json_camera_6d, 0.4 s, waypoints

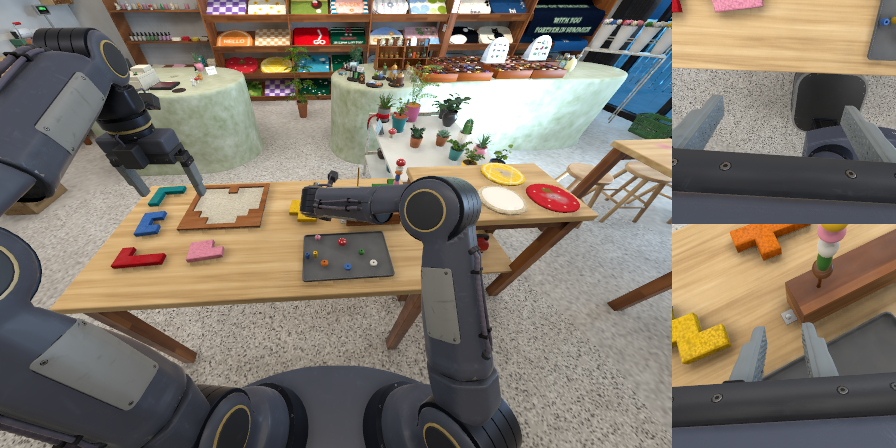R -2 -54 784, 24 1 97, 94 25 -23, 32. L -345 -72 471, 0 69 72, 100 -1 1, 110. Camera 669, 0 -69 -73
{"right": {"position": [-0.002, -0.054, 0.784], "rotation": [0.242, -0.969, -0.053, 0.940, 0.248, -0.233], "gripper": 0.032}, "left": {"position": [-0.345, -0.072, 0.471], "rotation": [-0.009, -0.724, 0.690, 1.000, -0.006, 0.007], "gripper": 0.110}}

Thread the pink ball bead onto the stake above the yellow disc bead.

{"right": {"position": [-0.071, 0.024, 0.823], "rotation": [0.179, -0.983, -0.040, 0.967, 0.183, -0.177], "gripper": 0.032}, "left": {"position": [-0.345, -0.072, 0.471], "rotation": [-0.009, -0.725, 0.689, 1.000, -0.006, 0.007], "gripper": 0.110}}
